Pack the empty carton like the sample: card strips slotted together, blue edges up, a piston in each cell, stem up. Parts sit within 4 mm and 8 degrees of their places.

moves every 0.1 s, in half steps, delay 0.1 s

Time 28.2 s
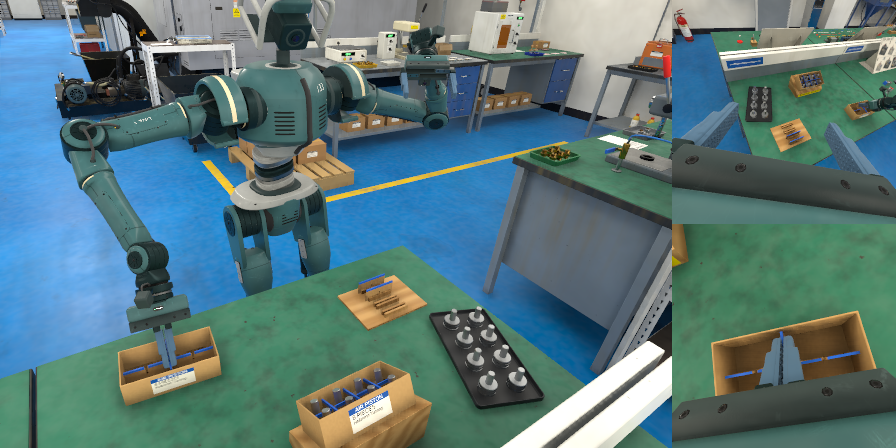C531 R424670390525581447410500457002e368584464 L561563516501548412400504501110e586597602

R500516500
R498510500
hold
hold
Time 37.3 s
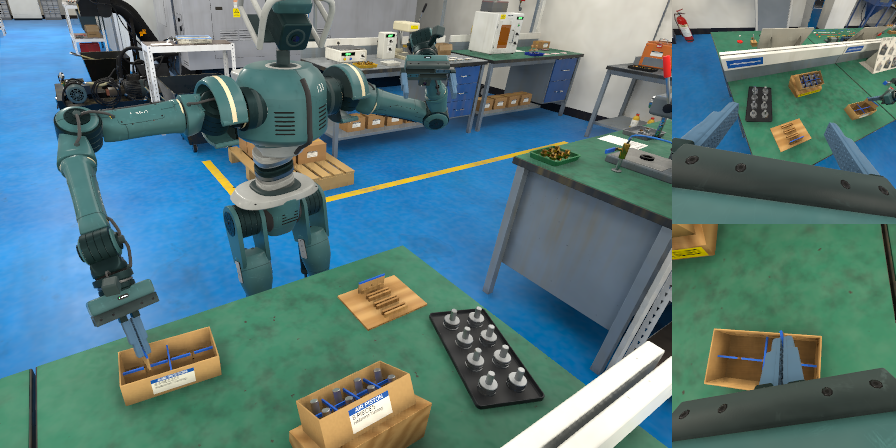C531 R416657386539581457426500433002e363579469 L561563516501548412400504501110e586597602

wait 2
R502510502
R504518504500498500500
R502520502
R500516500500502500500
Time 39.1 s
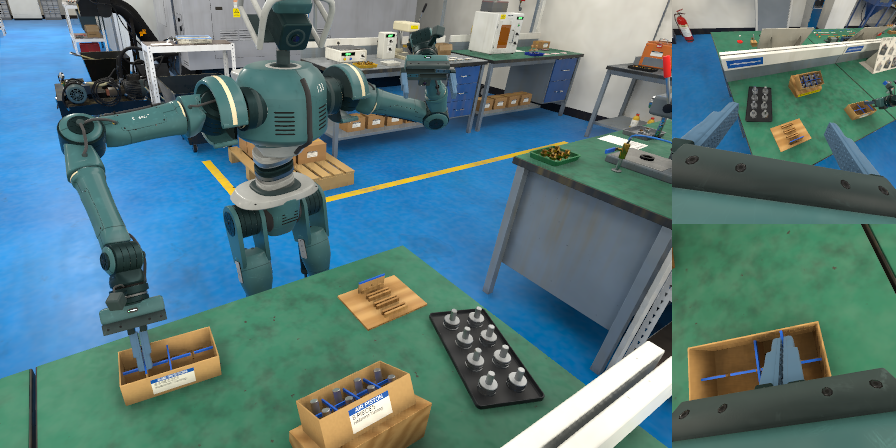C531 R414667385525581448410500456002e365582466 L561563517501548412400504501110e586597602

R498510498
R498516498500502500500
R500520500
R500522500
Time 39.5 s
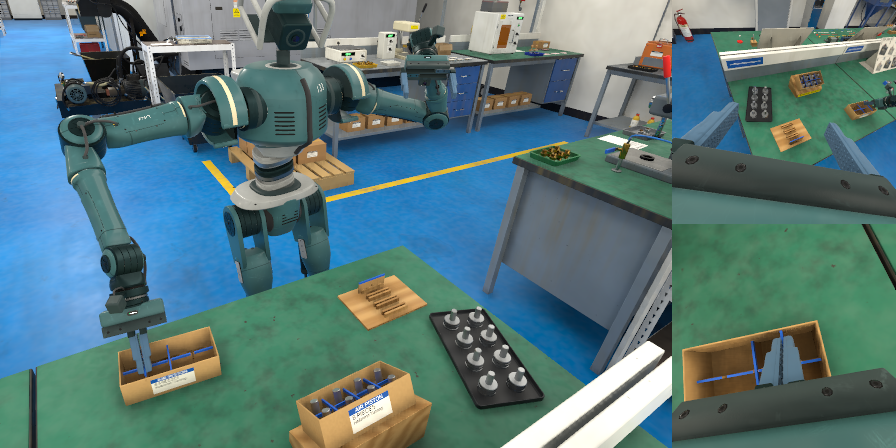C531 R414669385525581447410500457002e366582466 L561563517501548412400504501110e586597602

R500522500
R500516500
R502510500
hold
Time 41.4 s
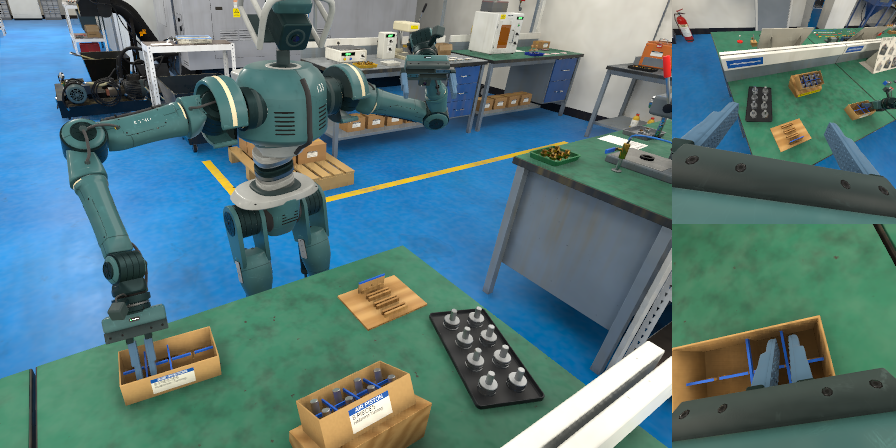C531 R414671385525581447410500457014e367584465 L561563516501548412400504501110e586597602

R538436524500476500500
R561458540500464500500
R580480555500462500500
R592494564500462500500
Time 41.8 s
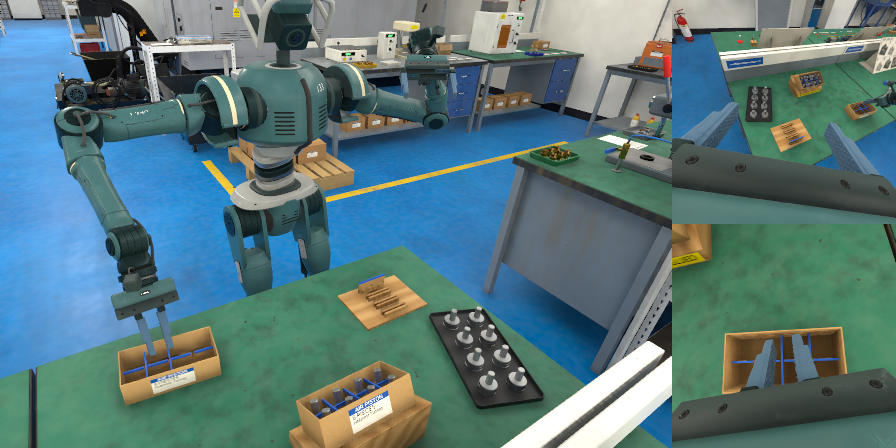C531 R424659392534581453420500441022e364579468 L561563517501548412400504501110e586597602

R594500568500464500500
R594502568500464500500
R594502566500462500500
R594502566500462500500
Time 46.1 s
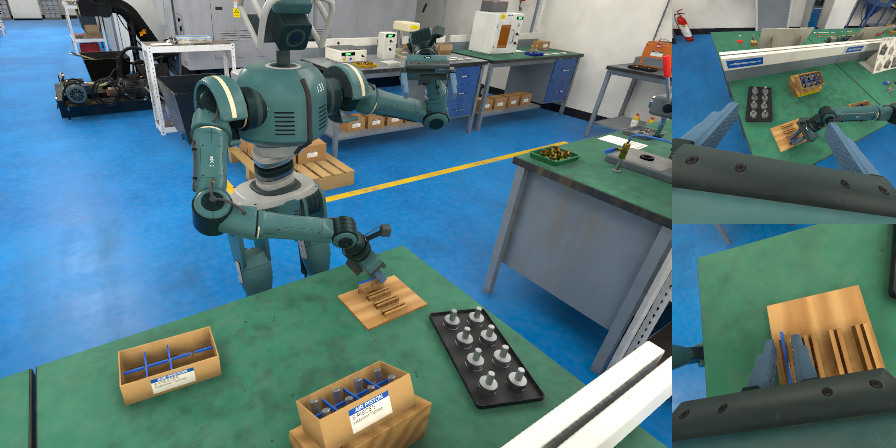C531 R537674473549582529552500415020e437615450 L561563516501548412400504501110e586597602

hold
hold
hold
R500482500
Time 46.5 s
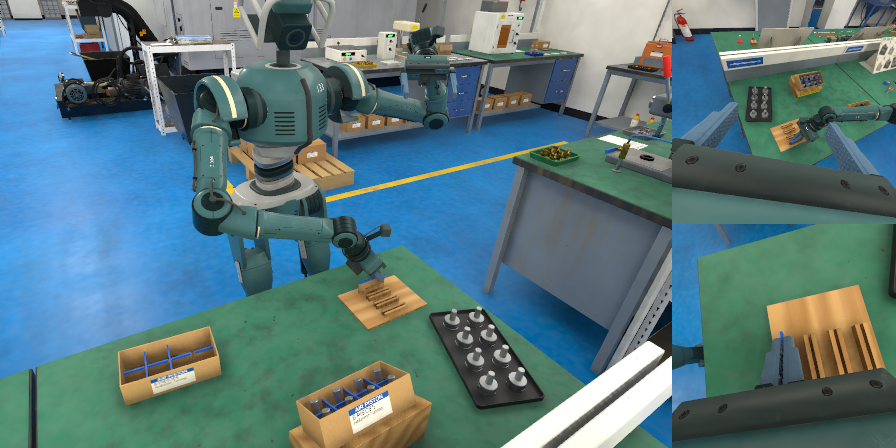C531 R537674473549582529552500415002e437615450 L561563516501548412400504501110e586597602

R498462498500502500500
R492438493500514500500
R481424481500526502500
R464430468502532500500
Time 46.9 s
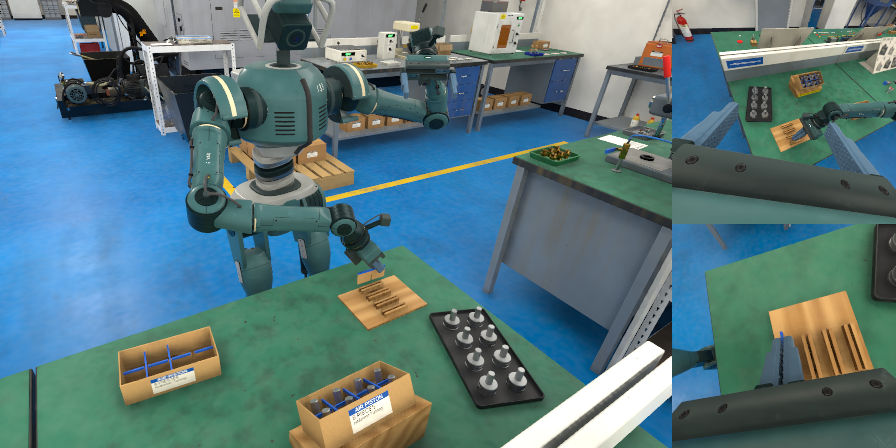C531 R536664472551582526546499411002e434612448 L561563516501548412400504501110e586597602

R447450455502534500500
R432470444500534500500
R424486437500532500500
R420496437502532500500
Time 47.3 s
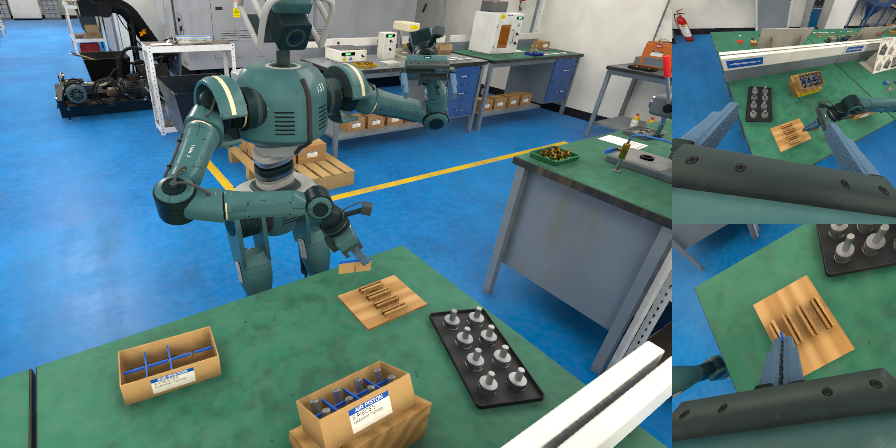C531 R525654463556582513524499403002e420606445 L561563516501548412400504501110e586597602

R418500437500530502500e414474507
R418502435500528502500e417470511
R418502435500528500500
R418502435500530500500
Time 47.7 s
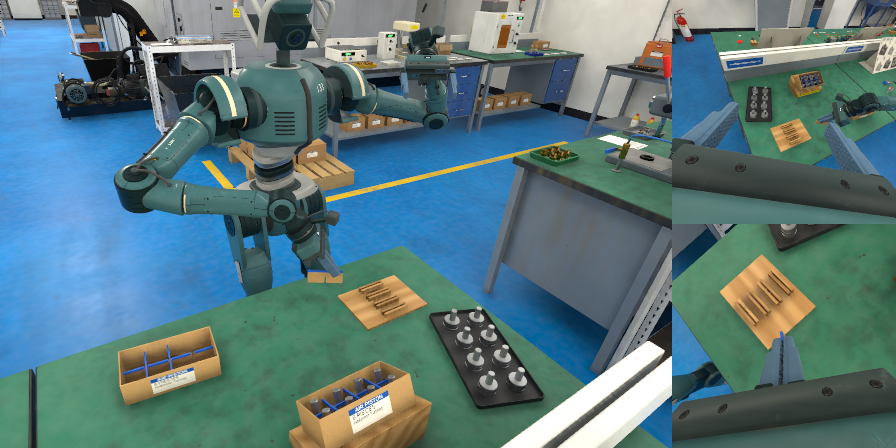C531 R504654447557582499498500400002e401601447 L561563517501548412400504501110e586597602

R418500435500530500500
R418500435500530500500
R418500435500530500500
R418500435500528502500
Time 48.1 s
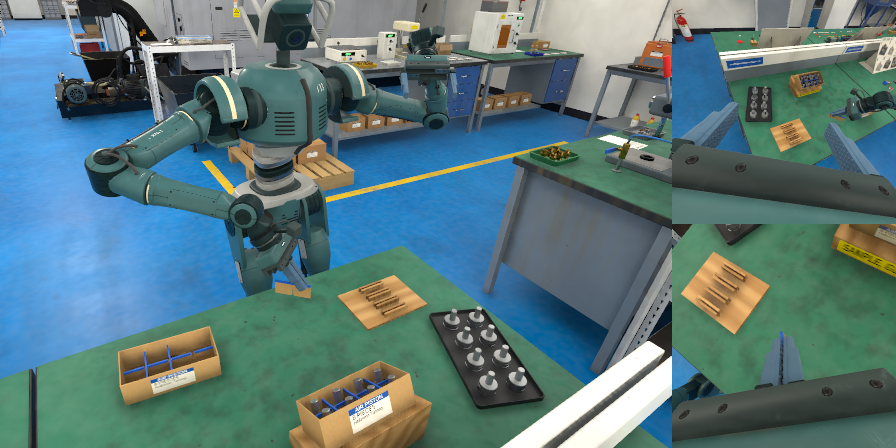C531 R486654433556582486475500403002e384595453 L561563516501548412400504501110e586597602

R418500433500528502500
R416502435500530500500
R416502435500530500500
R416502435500530500500
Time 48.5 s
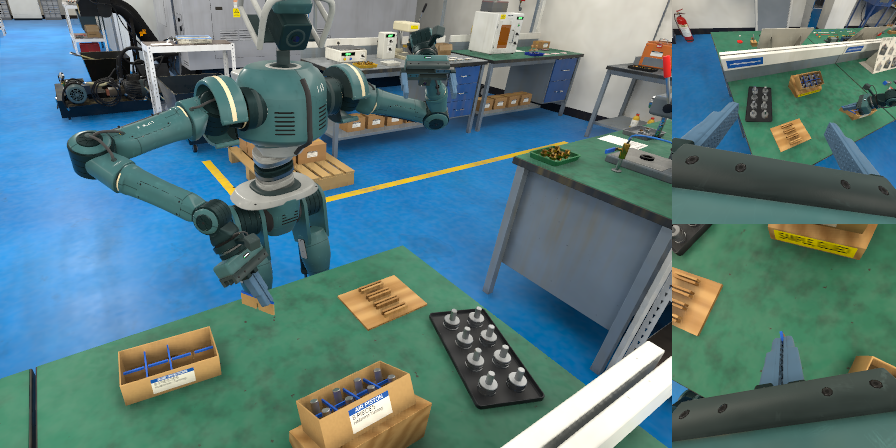C531 R467654418551582474454500411002e373588459 L561563516501548412400504501110e586597602

R416500435500530500500
R416500435500530502500
R418502437500528502500
R426508443500526500500
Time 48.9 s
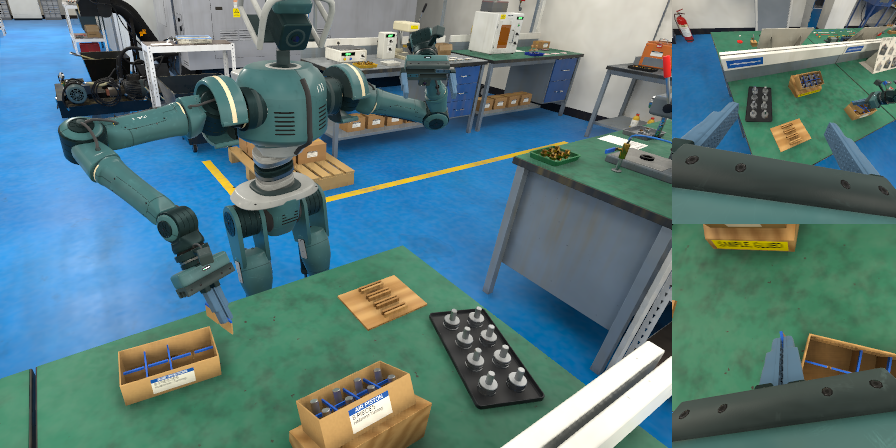C531 R448653404543582463435500424002e367582464 L561563517501548412400504501110e586597602

R439514454498522500500
R460518472498514502500
R481518487500506500500
R494512496
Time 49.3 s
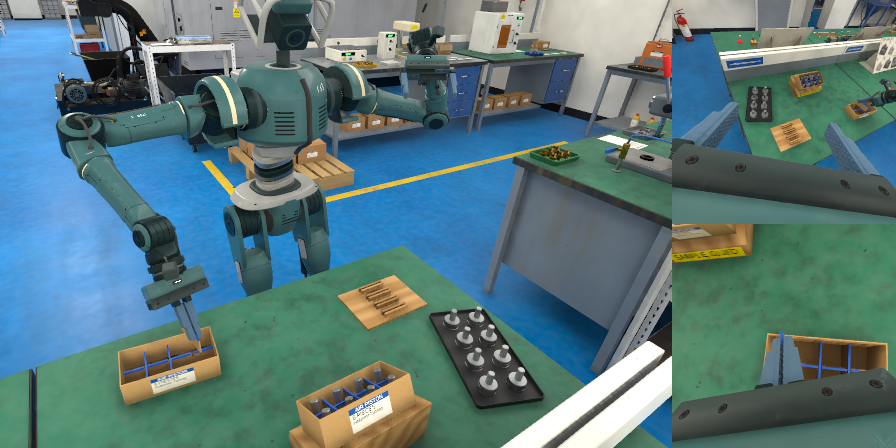C531 R437656396538582457426500433002e366581466 L561563516501548412400504501110e586597602

hold
hold
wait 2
R500510502
R500520504
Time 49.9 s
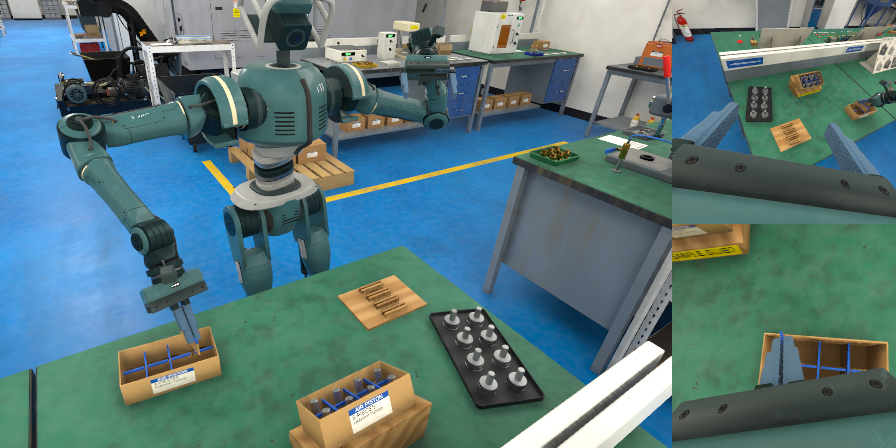C531 R436658396538582457425500433002e366581466 L561563516501548412400504501110e586597602

R500520502
R500514500500502500500
R498512498500516500500
R496512496500530500500
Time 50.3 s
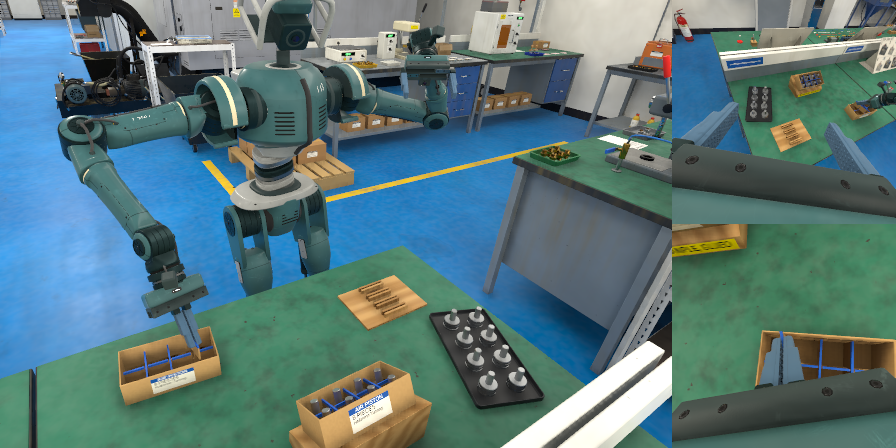C531 R436661396538582457425500434002e367582465 L561563516501548412400504501110e586597602

R494512496500536500500
R494512494500534500500
R496518498500522500500
R498522500
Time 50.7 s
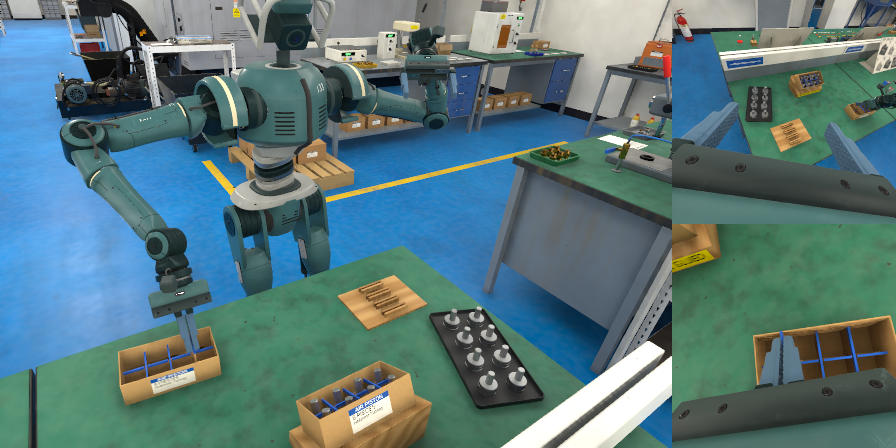C531 R435664395526582449411500454002e368584464 L561563517501548412400504501110e586597602

R498516500
hold
hold
hold
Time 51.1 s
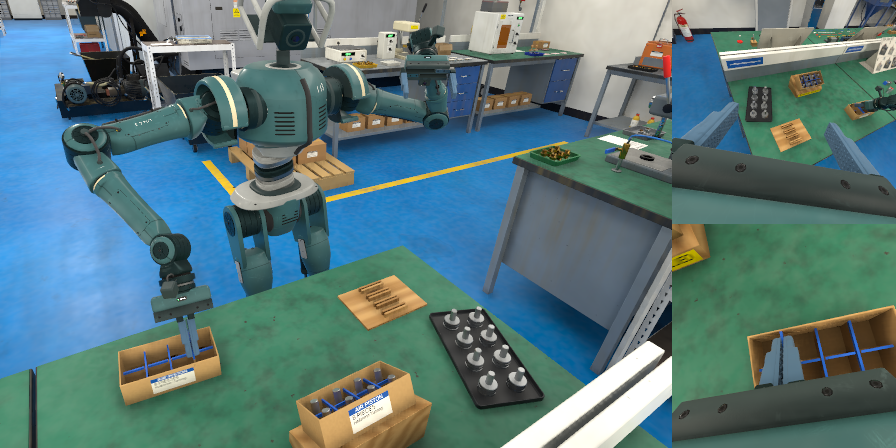C531 R434667395524582448410500457002e369586463 L561563516501548412400504501110e586597602

R502504500
R502508500
R500514500
R500518500
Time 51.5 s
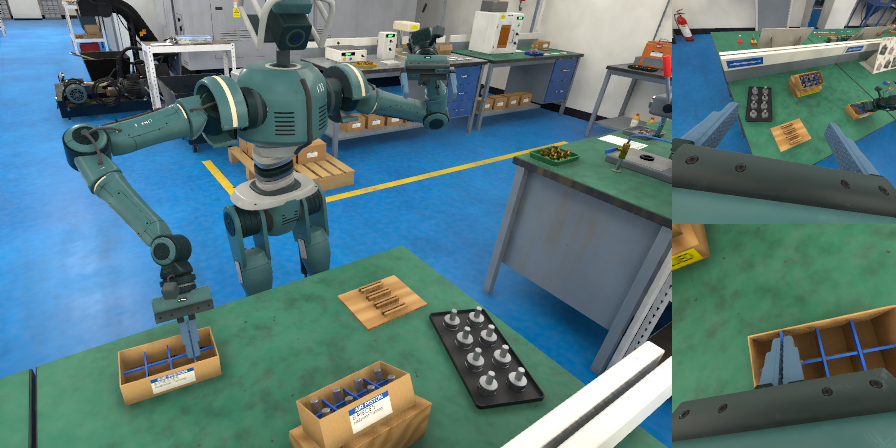C531 R435668395525582448410500457002e369586463 L561563516501548412400504501110e586597602

R500522500
R500522500
R500518500
R500510500
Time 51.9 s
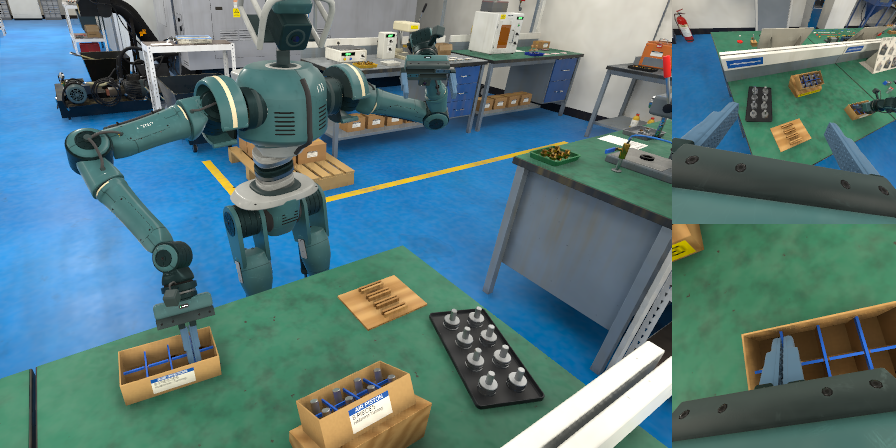C531 R435673395524582448410500457002e370588462 L561563516501548412400504501110e586597602

R500504500500502500500
hold
hold
R500500500500500500514
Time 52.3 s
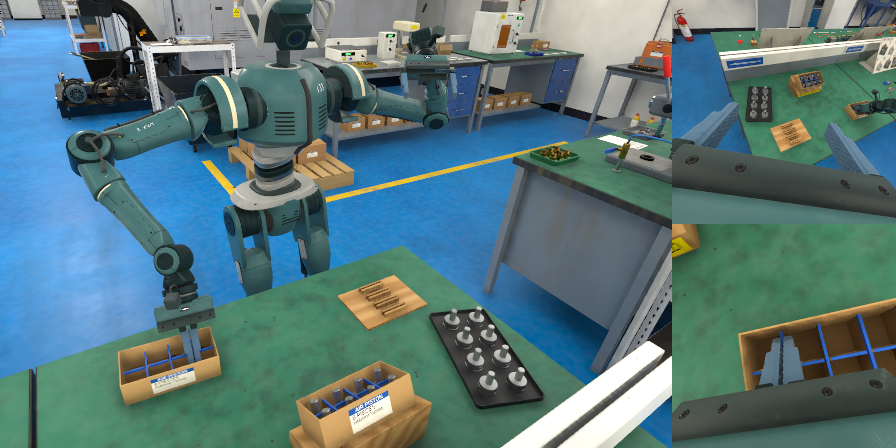C531 R435674395524582448409500458002e371589462 L561563517501548412400504501110e586597602

R500500500500500500512
hold
hold
R500498500
R500490500
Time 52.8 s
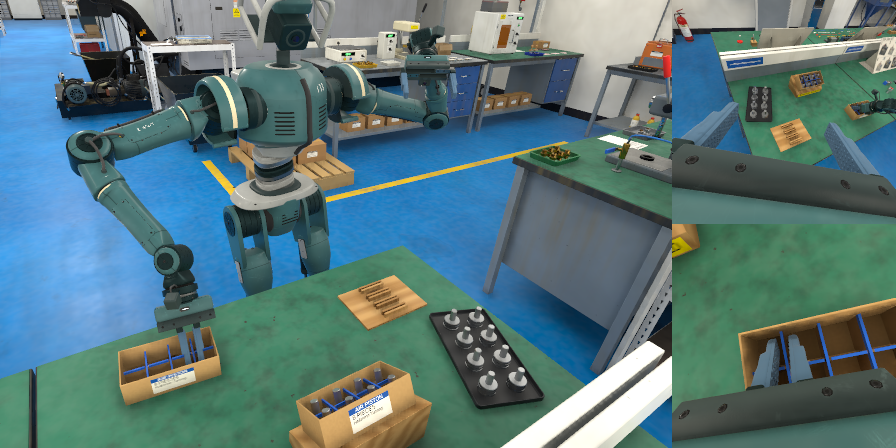C531 R435674395524582448409500458014e371589462 L561563516501548412400504501110e586597602

R500478500
R500460500
R500446500500500500516
R500444498
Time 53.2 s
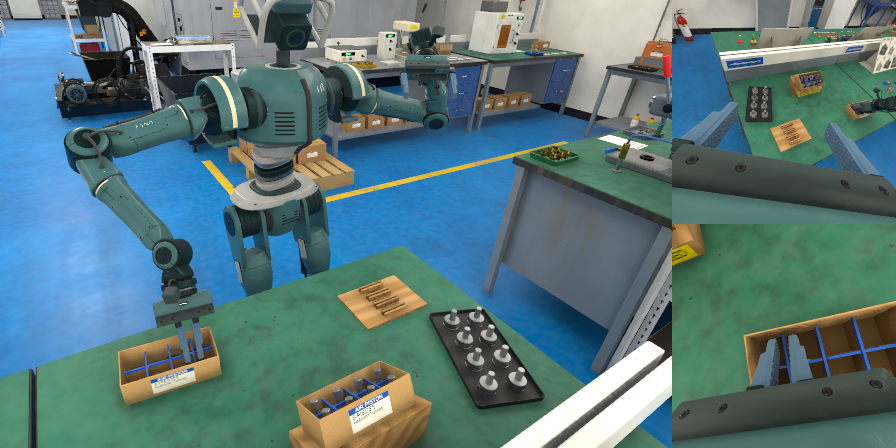C531 R435669395524582448409500458014e369587463 L561563516501548412400504501110e586597602

R500450498
R500464500
R500478500
R500490498
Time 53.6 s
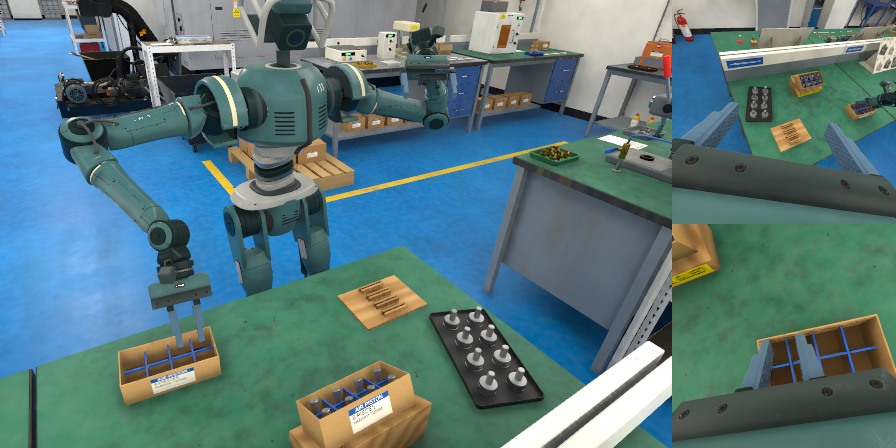C531 R435658395524582448409500458030e367583465 L561563517501548412400504501110e586597602

hold
hold
hold
hold
B500501506
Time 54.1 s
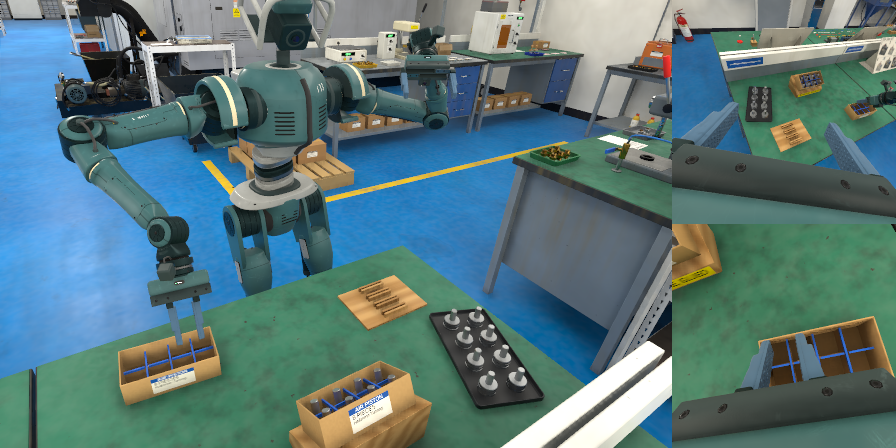C531 R435657395524582448409500458030e367582465 L561563516501548412400504501110e586597602

B501503516
B503505528
B505507538
B506508548
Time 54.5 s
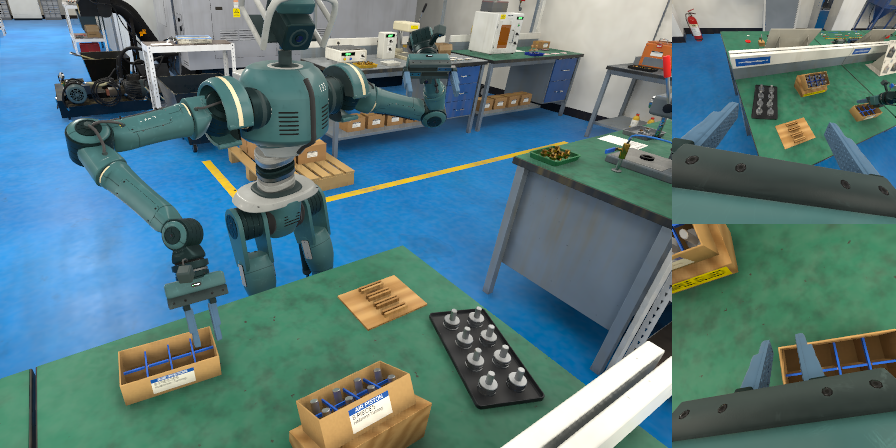C531 R447657394527582450412500452030e373582461 L565563523506548412400504495110e586597608

B506510557
B506512564
B507513570
B508513574
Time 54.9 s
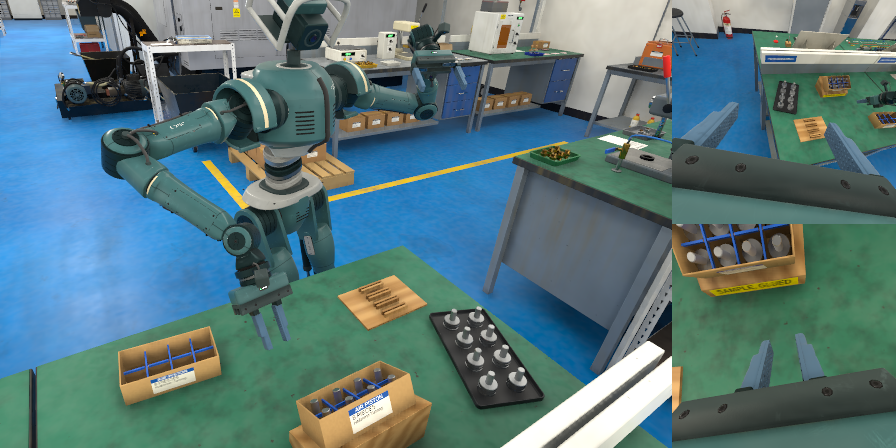C531 R478657395535582455421500439030e396582449 L575563541519548414402504480110e582597630

B508513576
B508513576
B508514576
B507513573
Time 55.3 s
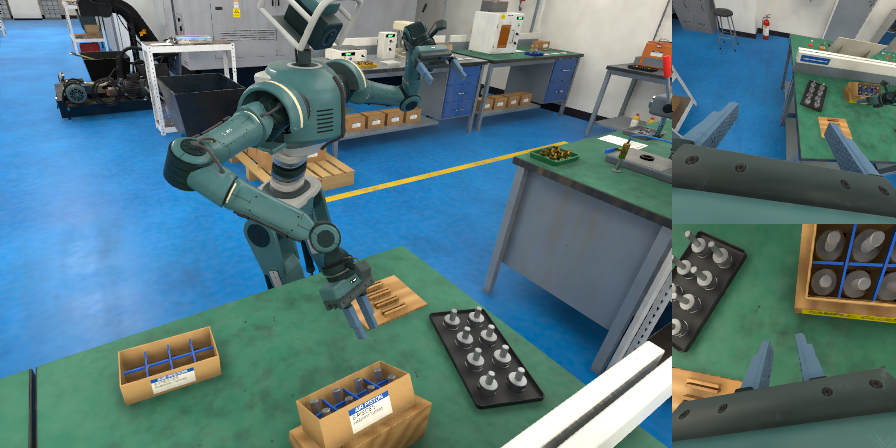C531 R529657407545582465439500421030e432582439 L585563573541548422411504455110e570597657

B507512568
B507511562
B506510555
B505508546
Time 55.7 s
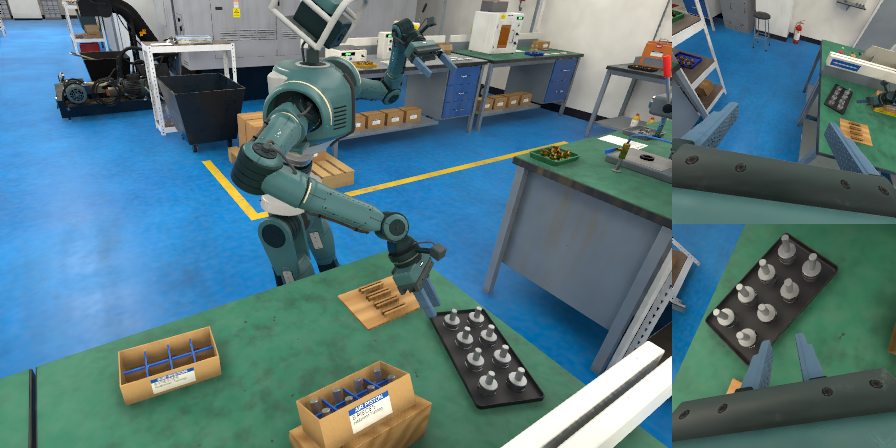C531 R565657426551582475456500410030e465582437 L586563600556548432422504438110e554597680

B504506536
B503504525
B501502513
hold
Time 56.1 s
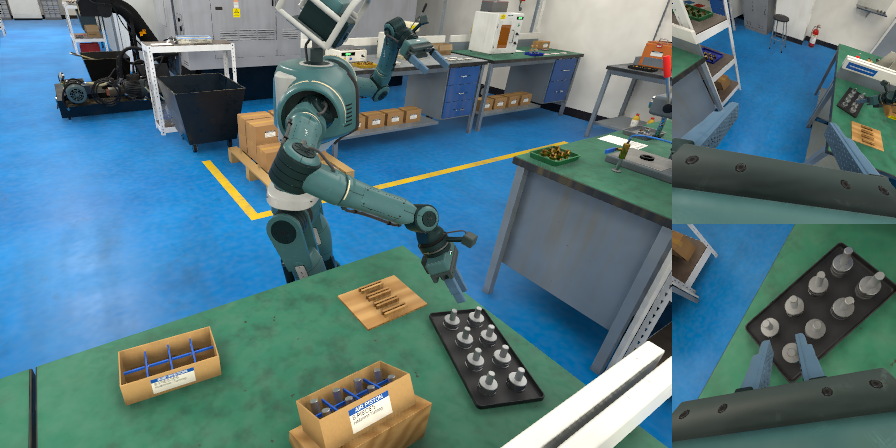C531 R582657438554582480466500406030e483582439 L585563613562548438428504430110e543597691

hold
hold
hold
hold
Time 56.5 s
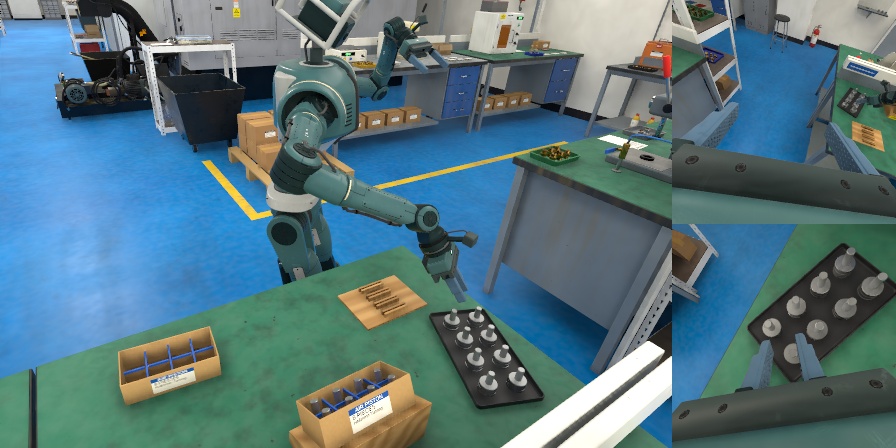C531 R581657437554582480466500406030e484582439 L585563613562548438428504430110e543597691

hold
hold
R502500502
R508498507500498500500
R515496515498494498500
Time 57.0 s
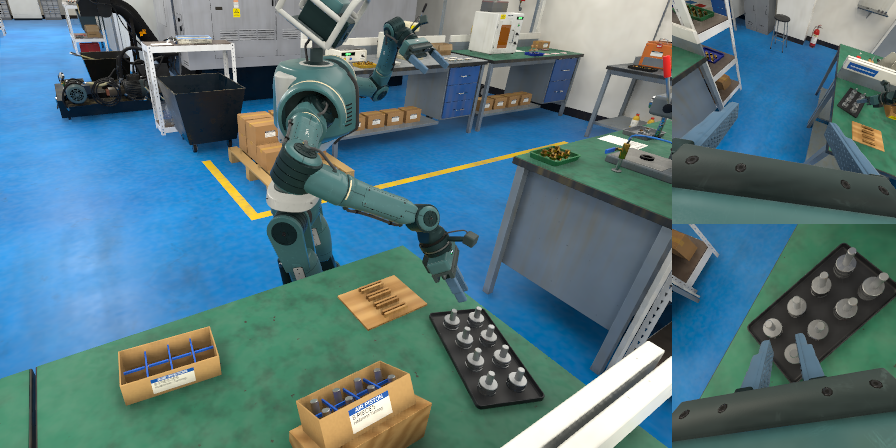C531 R582657438554582480466500406030e484582439 L585563613563548438428504430110e543597691

R524494525498490498500
R530492534498488498500
R535492540498486498500
R539490546496484496500e522532505
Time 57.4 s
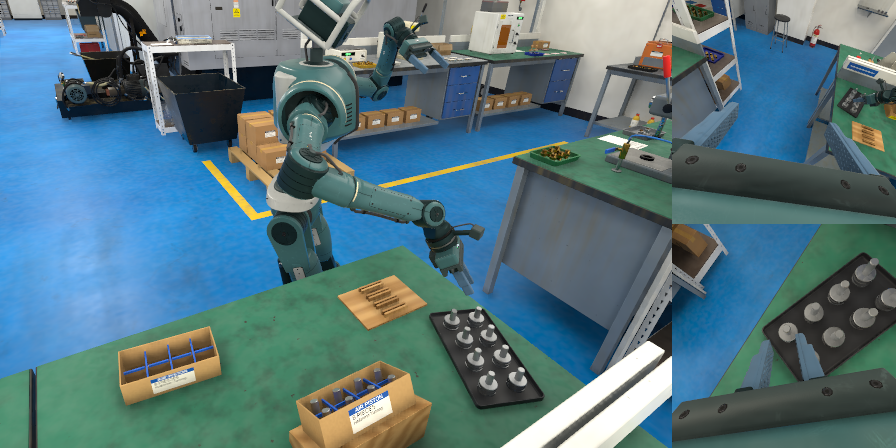C531 R588656444556581483473499404030e487585439 L585563613563548438428504430110e543597691

R541488551496484494500e524542506
R539490554498484494500e523546509
R539484552500484494500e521548511
R535484550500486494500e517554513
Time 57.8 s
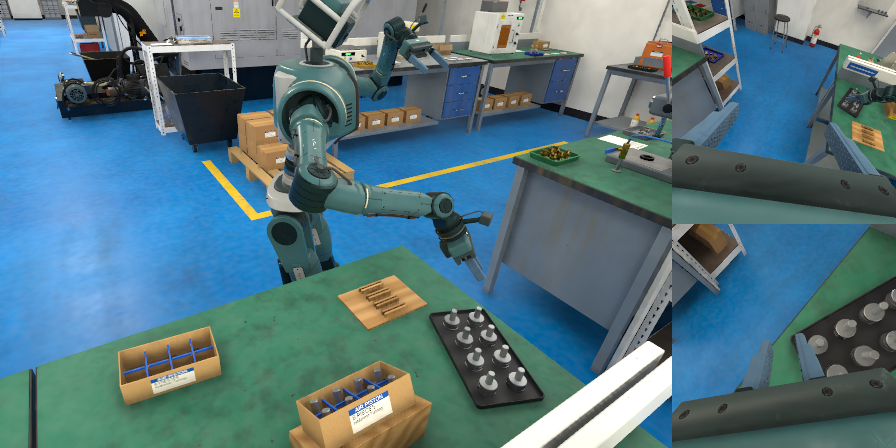C531 R597653455561579489486497401030e492593441 L585563613562548438428504430110e543596691

R531484544499490492500e513560517
R524486535499492492500e507560520
R517488521502496494500e501562522
R509490509502500494500e494564526
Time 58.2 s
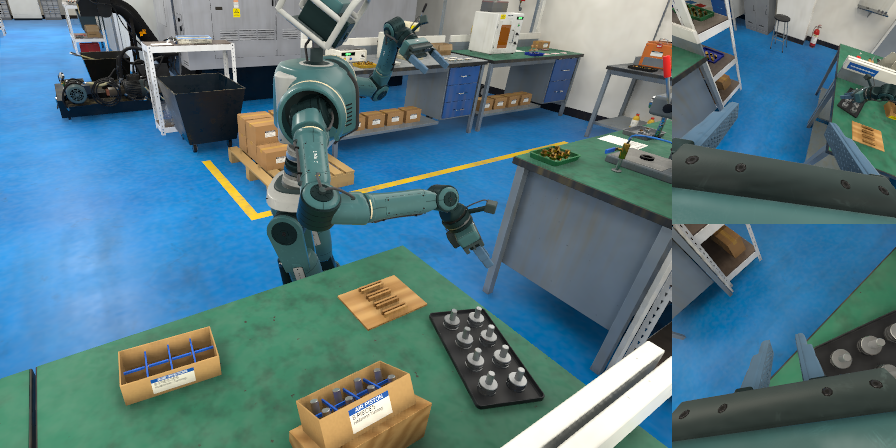C531 R602650464565576493493498400030e495606444 L585563613563548438428504430110e543596691

R498496496502502496500e486564529
R489500481502506498500e480562531
R480506467502510498500e474560534
R471512458502512500500e468554534
